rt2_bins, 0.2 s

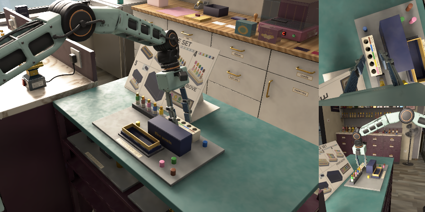R 702 6 65, 3 -32 -95, -100 -8 -1, 52. Camera 90 -673 645, 52 69 -50, 80 -60 1

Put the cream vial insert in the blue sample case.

0 128 128 128 128 128 128 187
